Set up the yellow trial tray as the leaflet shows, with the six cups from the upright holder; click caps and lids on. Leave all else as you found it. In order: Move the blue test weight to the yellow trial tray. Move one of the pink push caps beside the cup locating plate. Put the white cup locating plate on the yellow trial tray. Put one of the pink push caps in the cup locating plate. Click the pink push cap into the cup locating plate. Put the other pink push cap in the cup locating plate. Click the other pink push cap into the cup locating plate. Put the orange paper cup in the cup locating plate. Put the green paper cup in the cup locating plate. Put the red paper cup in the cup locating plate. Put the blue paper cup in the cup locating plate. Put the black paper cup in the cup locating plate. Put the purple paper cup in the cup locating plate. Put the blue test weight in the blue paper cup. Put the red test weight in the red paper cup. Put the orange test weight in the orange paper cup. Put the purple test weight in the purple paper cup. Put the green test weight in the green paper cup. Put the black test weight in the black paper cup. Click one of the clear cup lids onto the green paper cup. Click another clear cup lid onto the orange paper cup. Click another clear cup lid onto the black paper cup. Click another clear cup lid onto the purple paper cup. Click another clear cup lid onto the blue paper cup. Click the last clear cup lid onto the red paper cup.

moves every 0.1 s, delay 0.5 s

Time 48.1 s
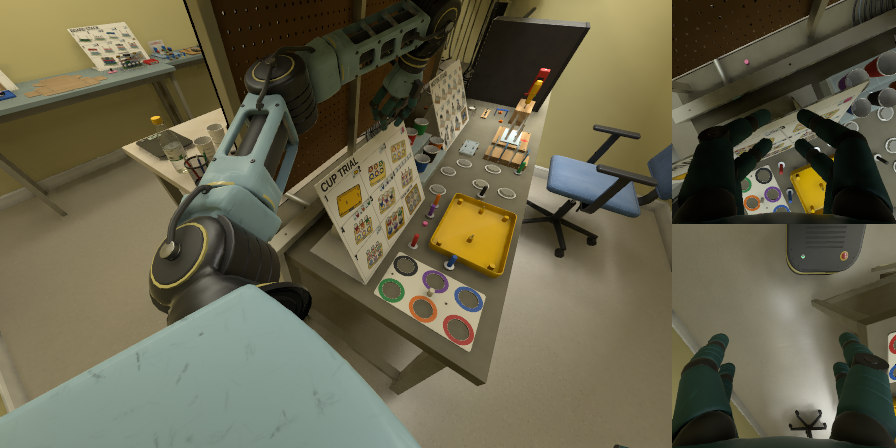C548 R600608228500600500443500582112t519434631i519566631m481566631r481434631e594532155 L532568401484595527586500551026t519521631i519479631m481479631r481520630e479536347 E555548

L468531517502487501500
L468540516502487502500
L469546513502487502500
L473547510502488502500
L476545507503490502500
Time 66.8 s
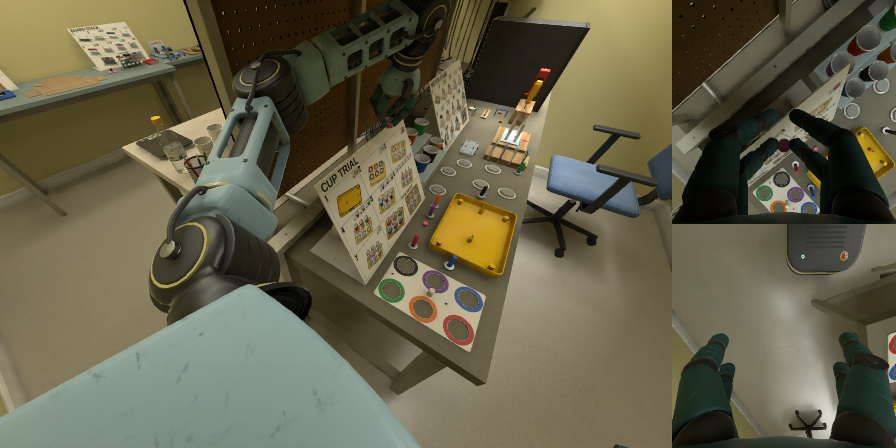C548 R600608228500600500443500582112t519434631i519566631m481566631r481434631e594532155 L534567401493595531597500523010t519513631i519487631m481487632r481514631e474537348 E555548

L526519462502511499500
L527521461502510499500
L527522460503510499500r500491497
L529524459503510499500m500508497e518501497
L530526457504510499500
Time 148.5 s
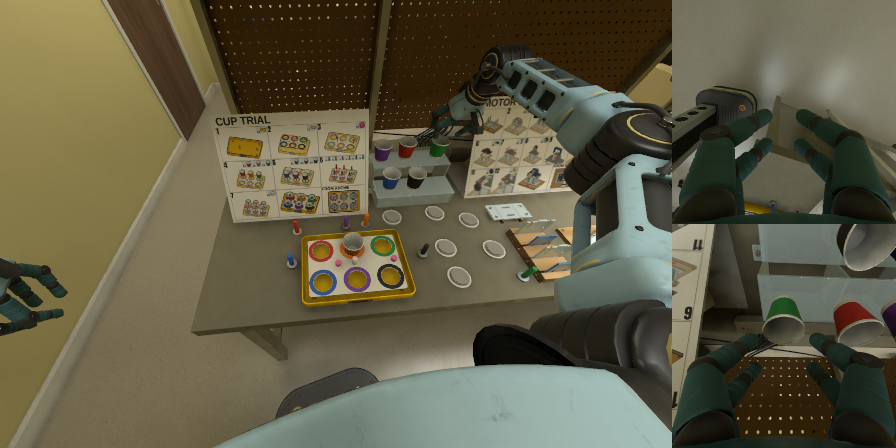C552 R582595412494589545401500486052t518466631i519534631m481534631r481465631e592547310 L372603284500600500453500588024t519520631i519480631m481480631r481520631e374553207 E482552

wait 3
R500507499
R500515498
R500523498
R501525498
R501524498
R501520498
R500512498
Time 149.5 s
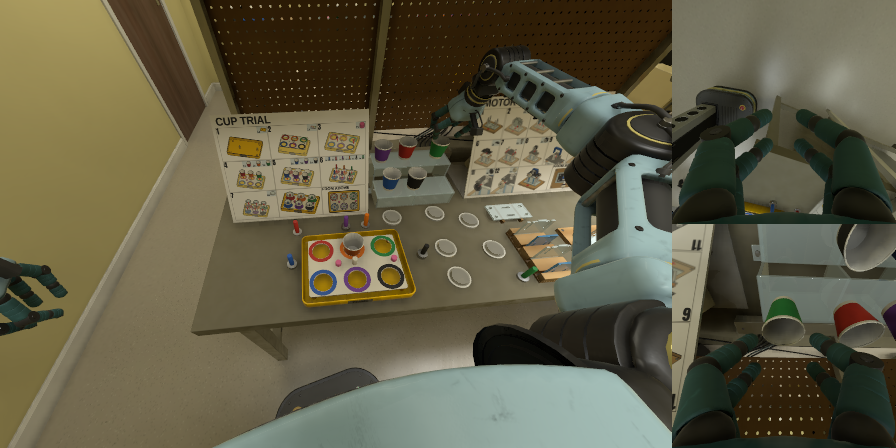C552 R582596412494589545401500486052t518466631i519534631m481534631r481465631e593547310 L372603284500600500453500588024t519520631i519480631m481480631r481520631e374553207 E482552

hold
hold
hold
Rt500506500i500494500m500494500r500506500
Rt500501500i500498500m500498500r500502500
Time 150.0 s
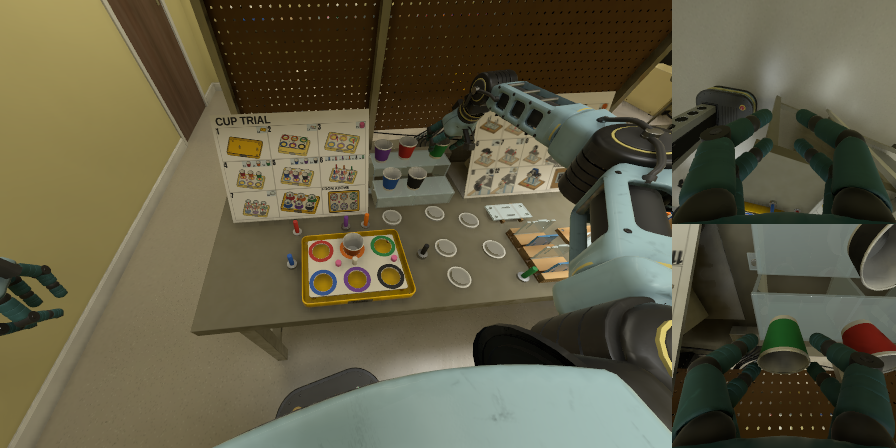C552 R582606411494589545401500486052t518466631i519534631m481534631r481465631e593551310 L372603284500600500453500588024t519520631i519480631m481480631r481520631e374553207 E482552

Rt500505499i500492499m500492499r500508499
Rt500505500i500495500m500495500r500505500
Rm500495500r500505500
Rt500505500i500496500m500495500r500505500
Rt500501500i500499500m500499500r500501500
Rt500504499i500494499m500494499r500506499
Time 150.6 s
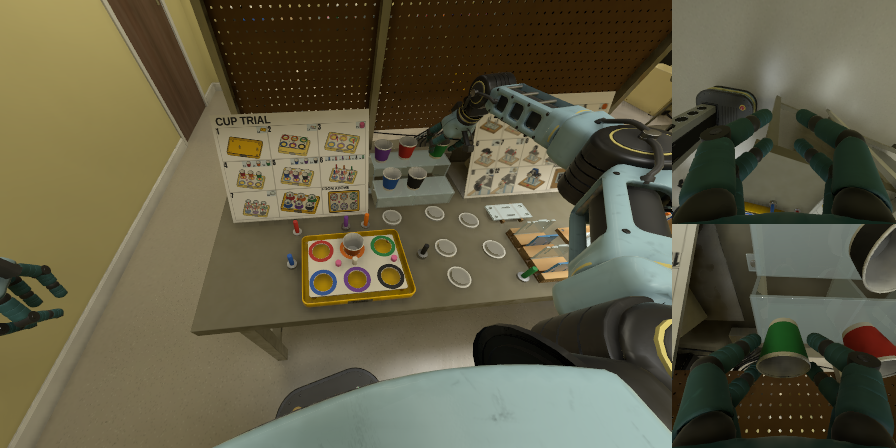C552 R582607411494589545401500486047t518468631i519531631m481531631r481468631e593551310 L372603284500600500453500588024t519520631i519480631m481480631r481520631e374553207 E482552

R500498498t500505499i500492499m500491498r500508498
R499487497500499500500
R496476493500497500500i500493498
R487473479500494500500t500504499m500493498e517488487
R478479463500491500500e528489477
R470490451500488500500
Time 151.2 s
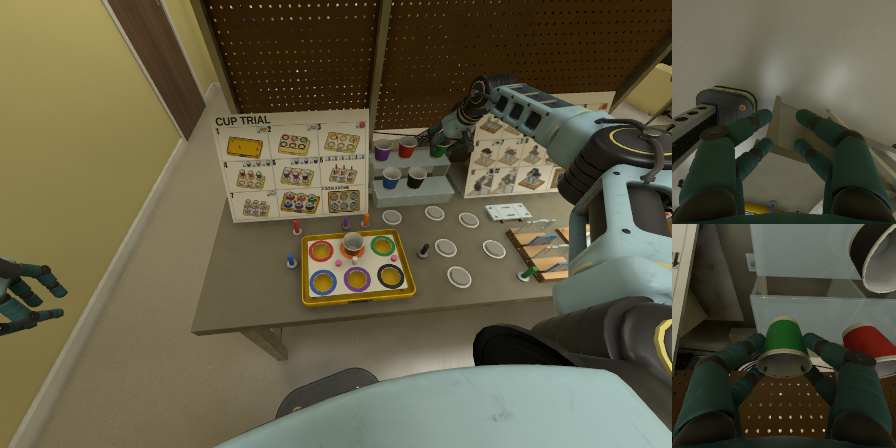C552 R582607411494589545401500486037t518473631i519527631m481526631r481473631e593551310 L372603284500600500453500588024t519520631i519480631m481480631r481520631e374553207 E482552

R466499445499485501500
R464505442499482501500
R463507442499481501500
R463507442499480501500
R463507442499479501500
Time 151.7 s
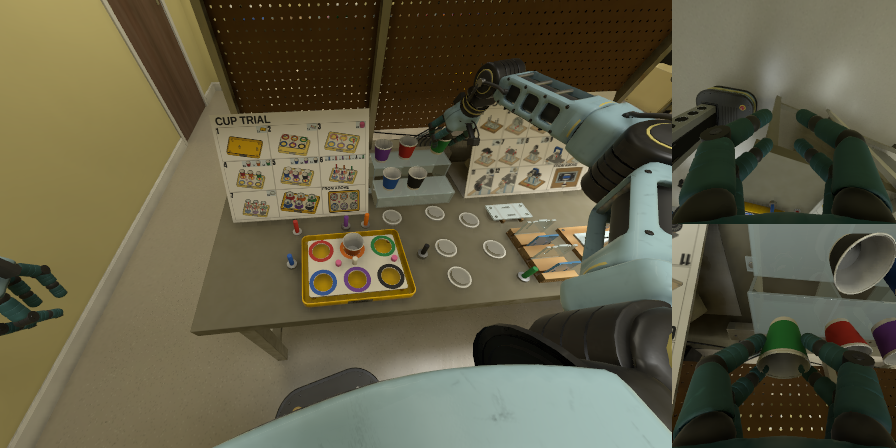C552 R578599405491589545402500480034t518475631i519525630m481524631r481475631e599547305 L372603284500600500453500588024t519520631i519480631m481480631r481520631e374553207 E482552

R464507442499478500500
R464508442499478500500
R464508442498479500500
R464508442498480501500
R464510443499481501500
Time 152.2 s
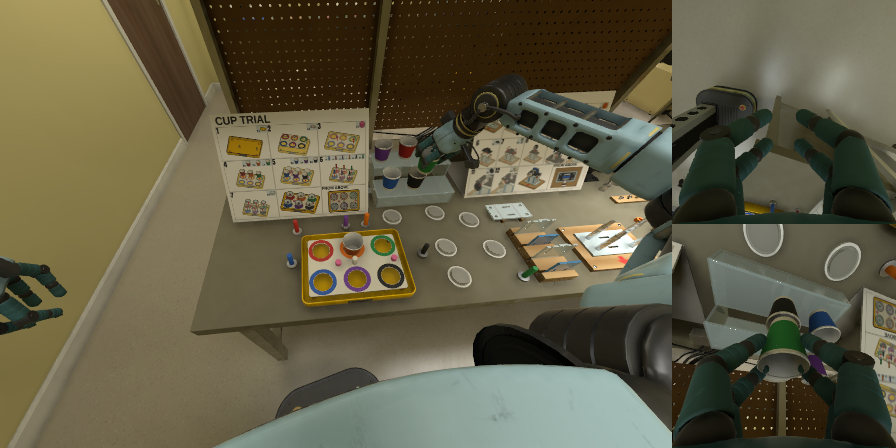C552 R562600381481589542410501457033t518475631i519524630m481524631r481475631e611550292 L372603284500600500453500588024t519520631i519480631m481480631r481520631e374553207 E482552

R465516444499482501500
R468527450499484501500
R474538459499486500500
R483541473499490500500
R492536486499494501500
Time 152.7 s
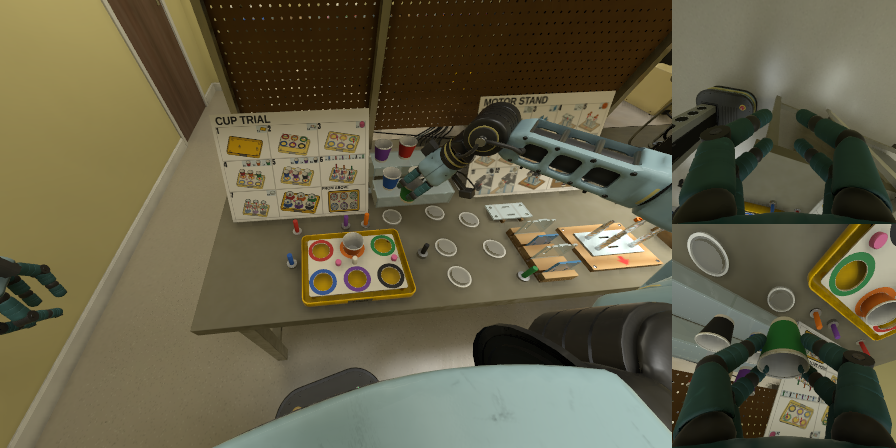C552 R546603356469589534428501431033t518475631i519524630m481524631r481475631e616553283 L372603284500600500453500588024t519520631i519480631m481480631r481520631e374553207 E482552

R498523494499497501500
hold
hold
hold
hold
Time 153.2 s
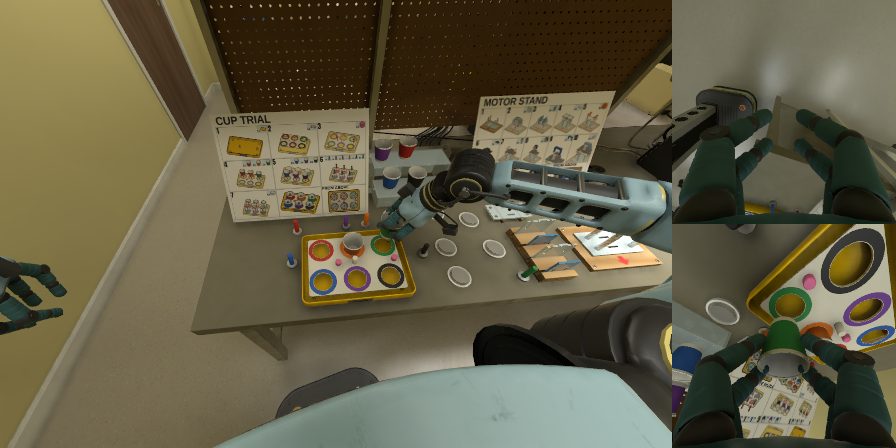C552 R533615337463589526445501417033t518475631i519524630m481524631r481475631e617554282 L372603284500600500453500588024t519520631i519480631m481480631r481520631e374553208 E482552

hold
hold
hold
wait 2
R501500500
hold
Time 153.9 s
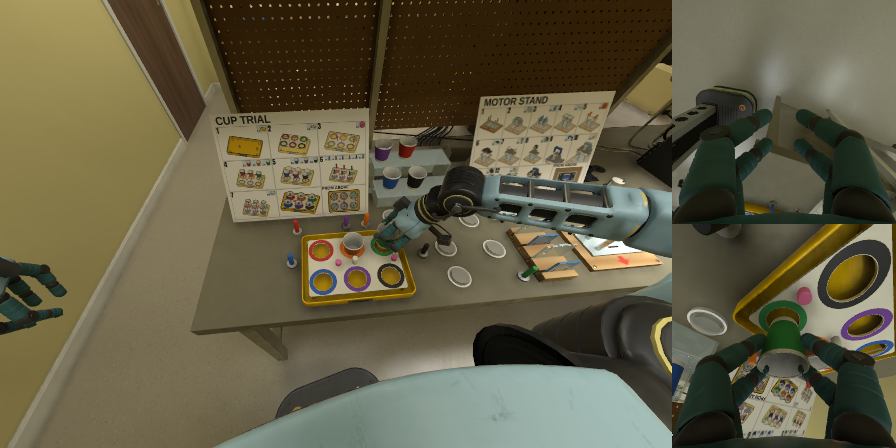C552 R532621336461589524447499415033t518475631i519524630m481524631r481475631e617555282 L372603284500600500453500588024t519520631i519480631m481480631r481520631e374553207 E482552

hold
hold
R499509500
R498518501
R498525501
R499524500
R501516499
R501507498
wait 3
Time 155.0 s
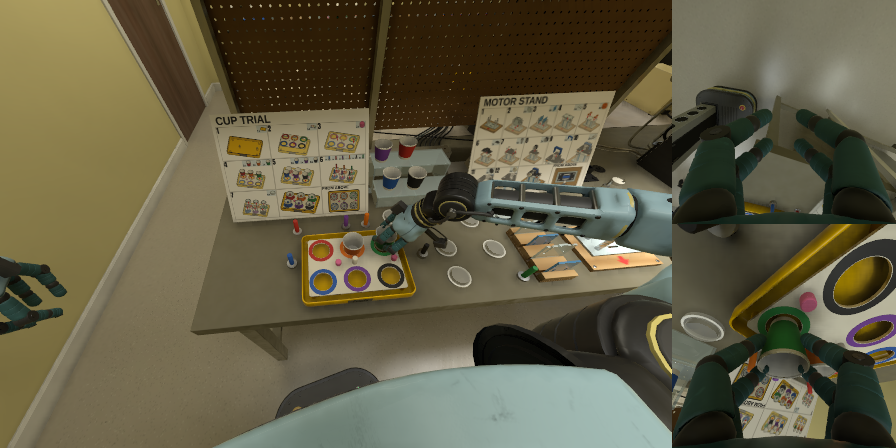C552 R532626336461589524447499415033t518475631i519524630m481524631r481475631e616555285 L372603284500600500453500588024t519520631i519480631m481480631r481520631e374553207 E482552

R500500499i500497499m500497499r500504499
R500499499t500501500i500499500m500499500r500501500
Rt500499500i500501500m500501500r500499500
R501498499t500496500i500503500m500503500r500497500
R501493499t500495500i500505500m500505500r500495500
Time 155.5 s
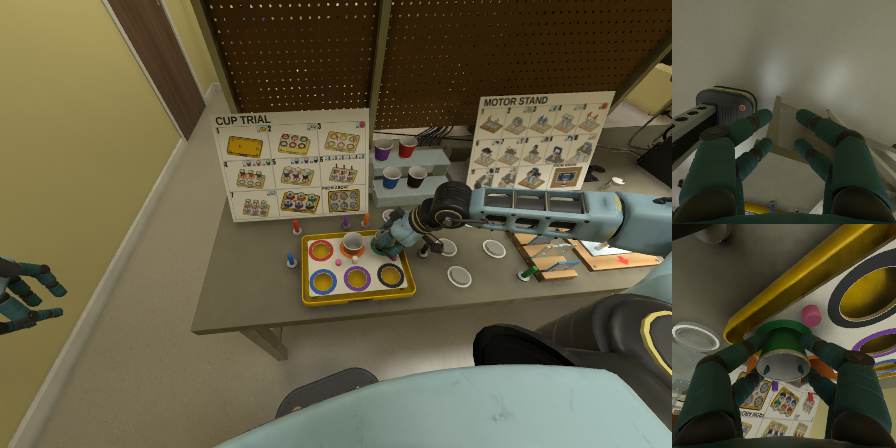C552 R532630336461589524447500415033t518475631i519524630m481523630r481476630e615556286 L372603284500600500453500588024t519520631i519480631m481480631r481520631e374553207 E482552

R501486500t500492500i500509500m500510500r500491500
R501475503t500494500i500507500m500508500r500493500
R503468508i500505500
R508466523500501500500i500502501
R513470537500502500500
R516473549500503500500e492491515 Le500501501
R518476554500504500500
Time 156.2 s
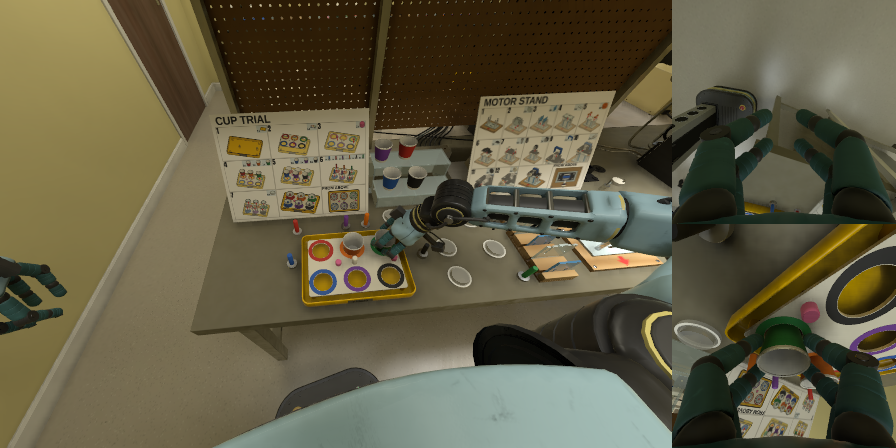C552 R532628336461589524447500415043t518470631i519529630m481529631r481471631e615556285 L372603284500600500453500588024t519520631i519480631m481480631r481520631e374553207 E482552

R519476555501504500500
R519477555501505500500
R519477554501505500500
R518478555501505499500
R518478555501505499500
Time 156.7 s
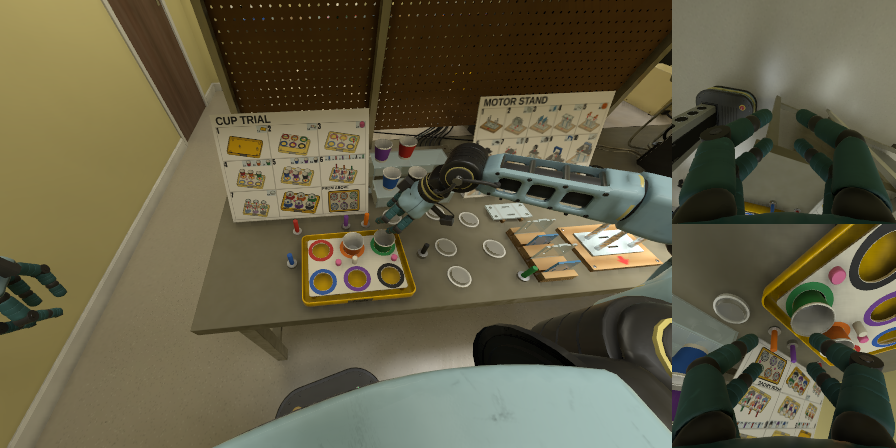C552 R536615348462589524445499416052t518466631i519534631m481534631r481466631e615554286 L372603284500600500453500588024t519520631i519480631m481480631r481520631e374553208 E482552

R518478555501505499500
R519477555501505500500
R519478555501505500500
R519480555
R518483553502504499500
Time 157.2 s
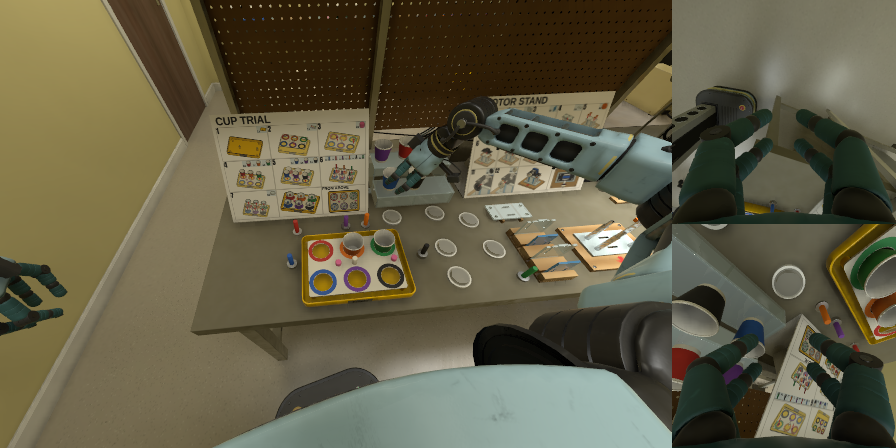C552 R544605372463589526440499420052t518466631i519534631m481534631r481466631e608550296 L372603284500600500453500588024t519520631i519480631m481480631r481520631e374553207 E482552

R514492542
R510500529
R506504515
hold
hold
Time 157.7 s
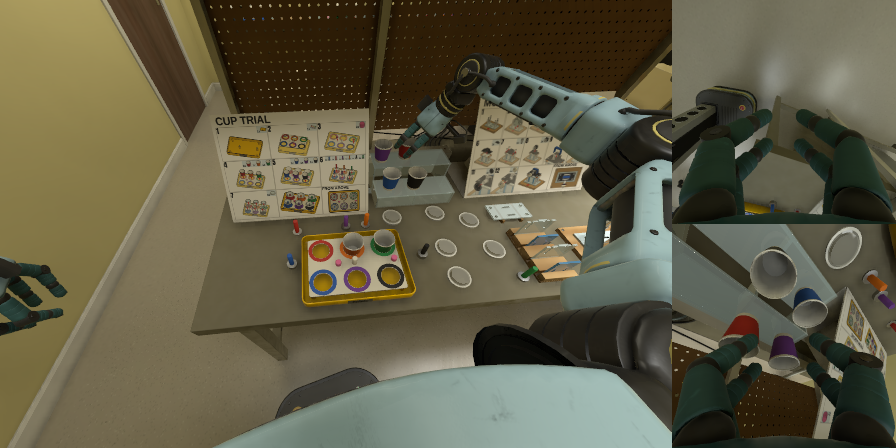C552 R553595400465589528435498424052t518466631i519534631m481534631r481466631e590547312 L372603284500600500453500588024t519520631i519480631m481480631r481520631e374553207 E482552

hold
hold
hold
hold
hold
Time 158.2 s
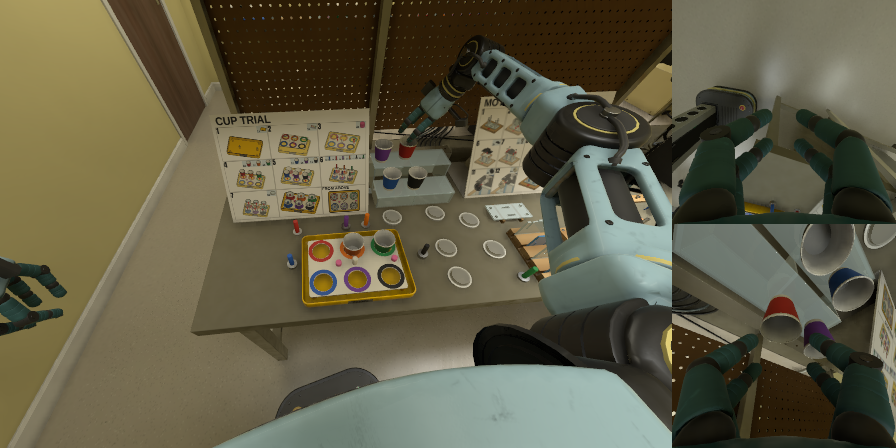C552 R556594410466589530434500425052t518466631i519534631m481534631r481466631e581547317 L372603284500600500453500588024t519520631i519480631m481480631r481520631e374553207 E482552

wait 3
R501508498
R501516498
R502523499500501500500
R502525499
R502524499
R501520498
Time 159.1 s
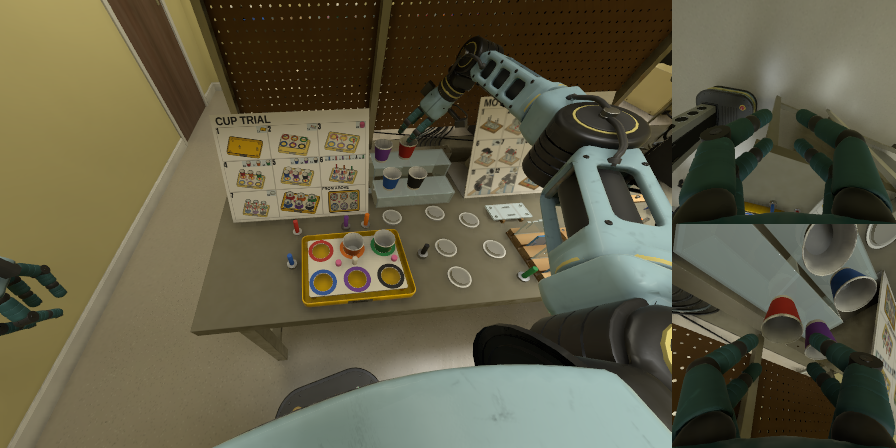C552 R556594410466589530433500425052t518466631i519534631m481534631r481466631e581548317 L372603284500600500453500588024t519520631i519480631m481480631r481520631e374553207 E482552

R501512498500500500500
hold
R500501499
hold
hold
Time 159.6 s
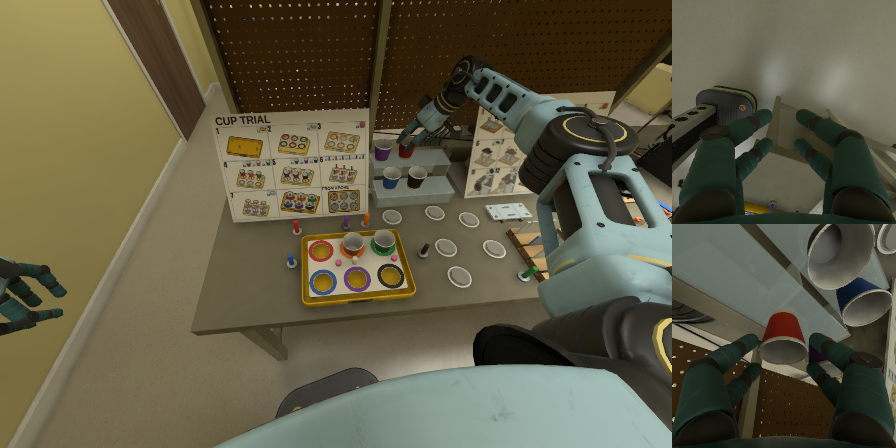C552 R557603410466589531433500426052t518466631i519534631m481534631r481466631e581551317 L372603284500600500453500588024t519520631i519480631m481480631r481520631e374553207 E482552

Rt500506500i500494500m500494500r500506500
Rt500501500i500498500m500498500r500502500
Rt500505500i500492499m500493500r500507500
Rt500504500i500495500m500496500
Ri500495500m500496500
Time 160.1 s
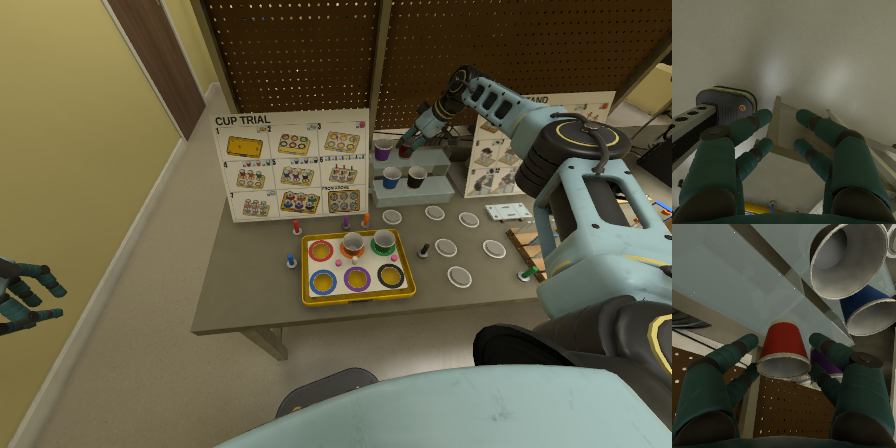C552 R557607410466589530433500426052t518466631i519534631m481534631r481466631e581553317 L372603284500600500453500588024t519520631i519480631m481480631r481520631e374553207 E482552

Rt500504500i500496500m500496500r500504500
Rt500504500i500496500m500496500r500499500
Rt501500500i500499500m500499500r500501500
Rt500503500i500494499m500494499r500507499
Rt500504499i500493498r500509498
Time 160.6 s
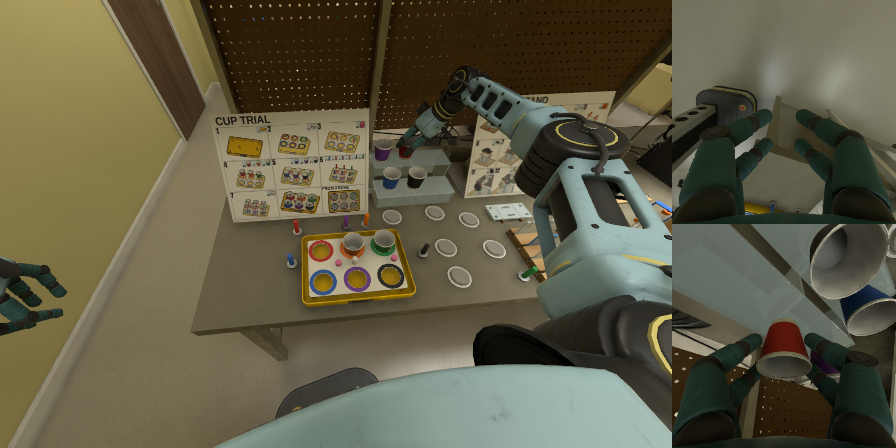C552 R557607410466589530433500426041t518471631i519528631m481529631r481472631e581553317 L372603284500600500453500588024t519520631i519480631m481480631r481520631e374553207 E482552

R501497498t500503499i500495499m500496499r500506499
R500485497500499500500i500495499m500496499
R498472493500498500500m500495499
R491466480500497500500e522480488
R483470464500495500500r500505499
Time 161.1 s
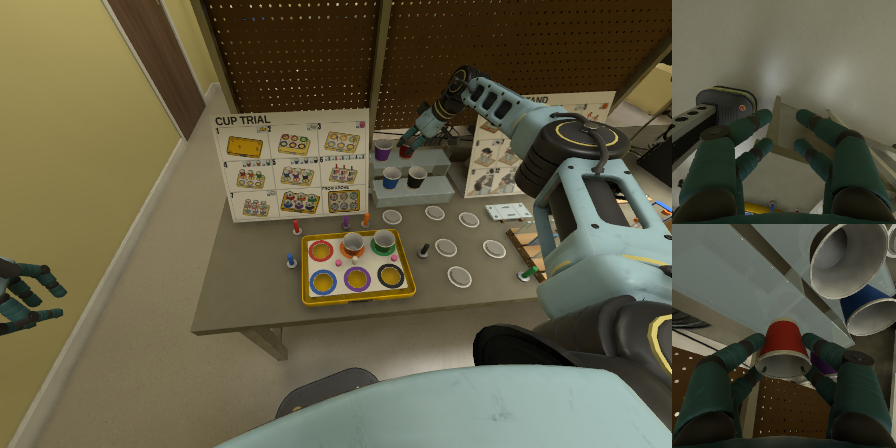C552 R557607410466589530433500426036t519473631i519526631m481526631r481473631e581553317 L372603284500600500453500588024t519520631i519480631m481480631r481520631e374553207 E482552

R477484449500493500500t500503500i500494499m500495499r500506499
R473497441499492501500i500493498m500494498r500507498
R471508439499491501500
R469513439499490501500m500494499
R467515440499489501500t500504499
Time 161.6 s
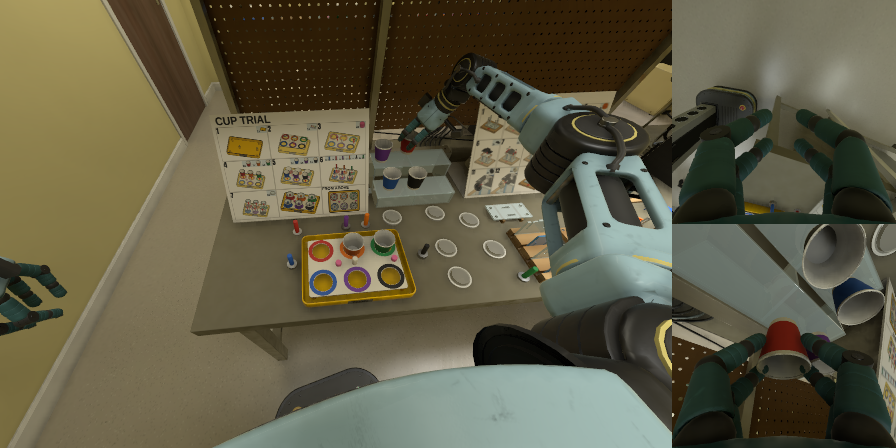C552 R556599408466589530434500425034t519474630i519525631m481525631r481474631e584549315 L372603284500600500453500588024t519520631i519480631m481480631r481520631e374553207 E482552

R465515441498488501500i500495499m500495499
R462515443498488500500
R459515445499488500500i500494499
R455515448499488500500r500506499
R453515451499488501500e494499507
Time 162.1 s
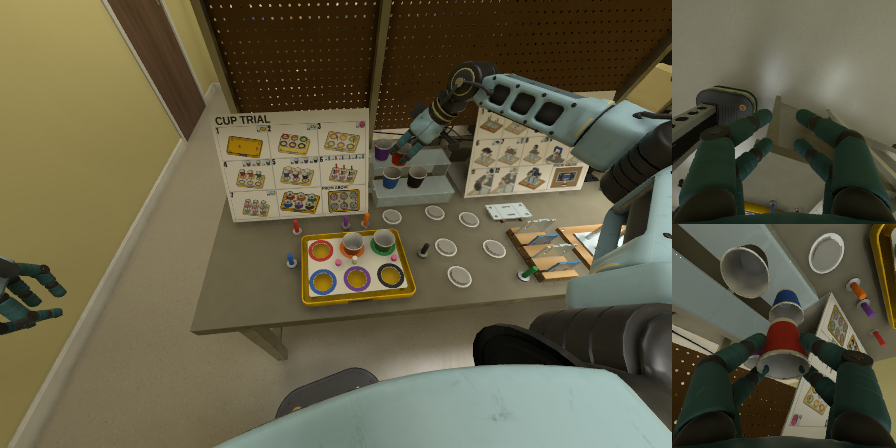C552 R544597385463589527443501418033t519475631i519524631m481525630r481475630e602547303 L372603284500600500453500588024t519520631i519480631m481480631r481520631e374553207 E482552

R450516454499489501500e487498514
R448515456499489501500e481496519
R447515457499490501500
R447515458499491500500
R449518460499492500500
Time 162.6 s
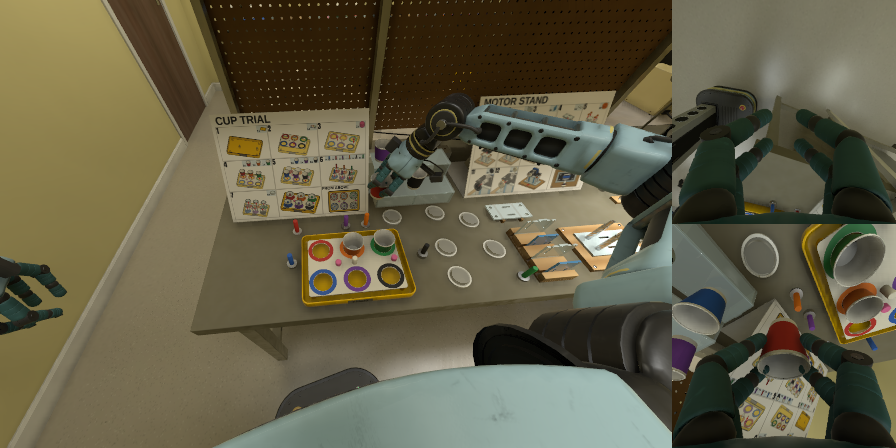C552 R527604360460589520458501409032t519475631i519524631m481525630r481475630e606549299 L372603284500600500453500588024t519520631i519480631m481480631r481520631e374553207 E482552

R453521464500493501500
R468524474500495501500
R483525485e482505511
R495518494e491503505
Re496503502
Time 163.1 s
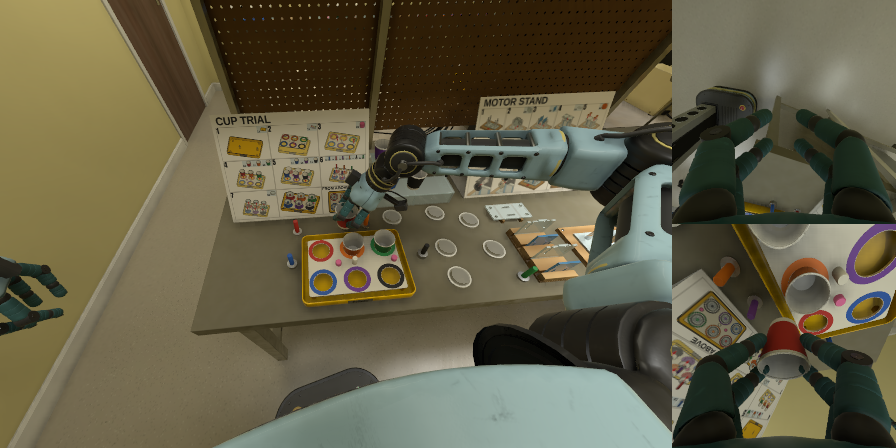C552 R504611341457589513472500404032t519475631i519524631m481525630r481475630e598548307 L372603284500600500453500588024t519520631i519480631m481480631r481520631e374553207 E482552

hold
hold
hold
hold
hold
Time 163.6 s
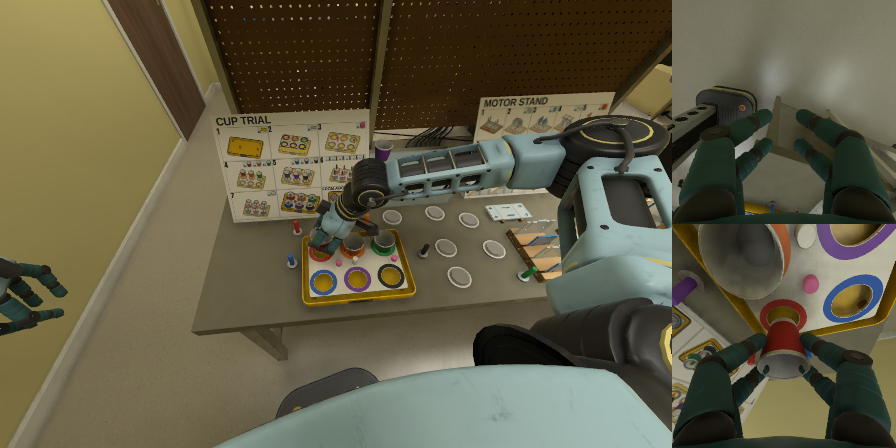C552 R491621331456589510479500402032t519475631i519524631m481525630r481475630e587550314 L372603284500600500453500588024t519520631i519480631m481480631r481520631e374553207 E482552

hold
hold
R501500500
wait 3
R500508500499500498500
R498518500499500496500
R498524500
R499523499500500498500
R501515499
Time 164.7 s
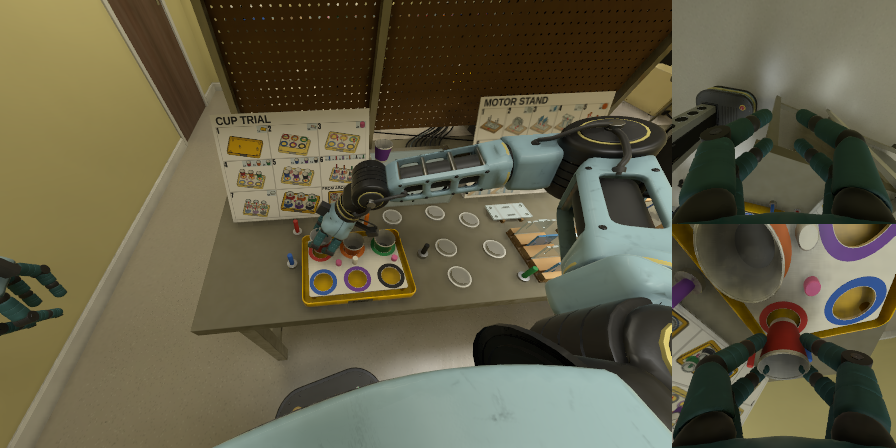C552 R490622332456589510479500402032t519475631i519524631m481525630r481475630e587550314 L372603284500600500453500588024t519520631i519480631m481480631r481520631e374553207 E482552

R502507499
hold
hold
hold
Rt500502499i501495499m501496499r501504499
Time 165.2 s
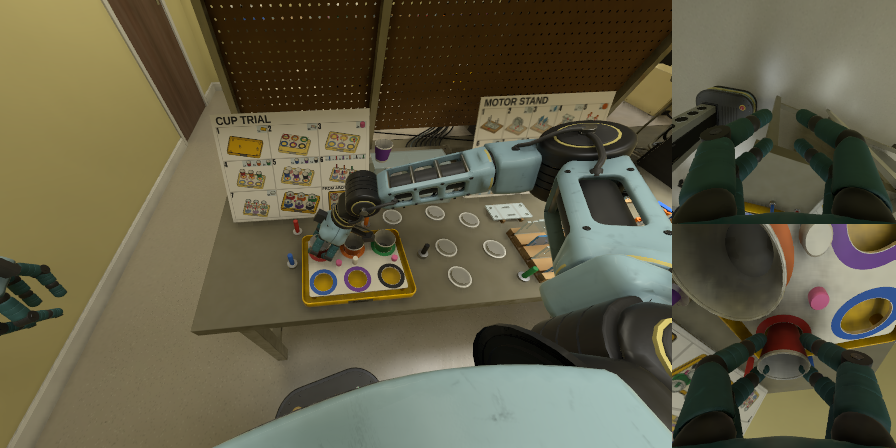C552 R490630332459591508479500402032t519475631i519524631m481525630r481475630e584553316 L372603284500600500453500588024t519520631i519480631m481480631r481520631e374553207 E482552

R501499499t500501500i500498500m500499500r500501500
Rt500499500i500501500m500501500r500499500
R501498499t500497500i500503500m500503500r500497500
R501492499t500495500i500505500m500505500r500495500
R501485500t500492500i500510500m500508500r500492500
R504475503500502499500i500508500e503488498
R509469508499505498500i500505500e507484496
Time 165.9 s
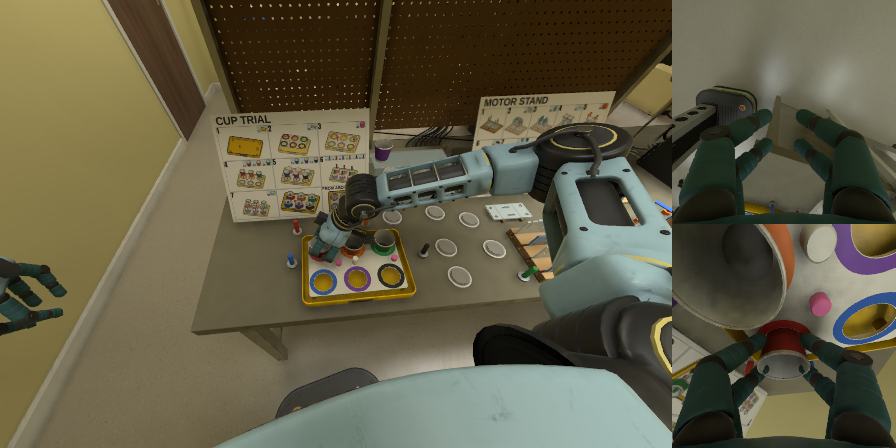C552 R490631332460591509479500402033t519475630i519524631m481525630r481475630e583554316 L372603284500600500453500588024t519520631i519480631m481480631r481520631e374553207 E482552

R521471521499511496500e509484493 Le500499501
R532476533498518494500
R540482542497524492500
R543486546495529491500
R544487548494533490500
